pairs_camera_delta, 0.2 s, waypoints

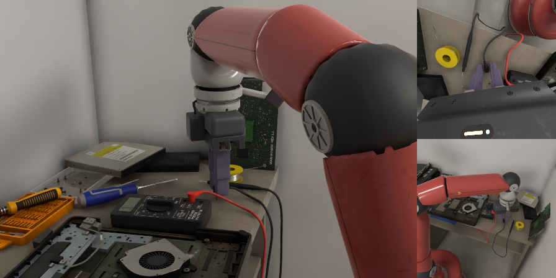R 16 68 782, 2 95 32, 25 30 -92, 18. Camera 1081, -2 -95 -31

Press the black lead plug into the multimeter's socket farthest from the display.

position x=+0 y=+0 z=+0 rotation rx=+0.0 ry=+0.0 rz=-0.1 grip=-18
